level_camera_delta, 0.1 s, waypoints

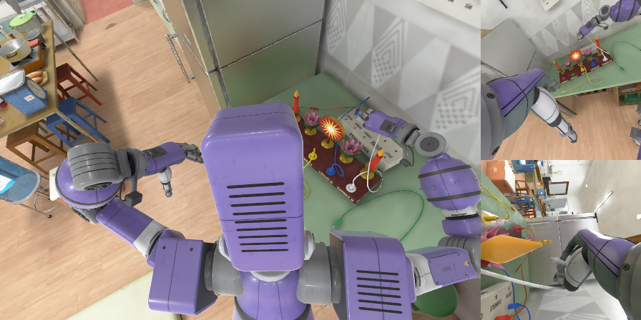R 328 687 534, -5 53 85, -90 -39 19, 2, tips 18 34 106, 18 57 108, 7 45 63, -10 43 55. L -228 495 260, 0 100 0, -64 0 -77, 96, tips 15 12 123, 21 -106 124, 4 -106 125, -13 -107 122. Base. Camera 924, -14 85 50, 99 17 0

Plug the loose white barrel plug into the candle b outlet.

R538525545507505480498t501515492i503485490m500500500r500498501 L500501500500500500500 B501500500
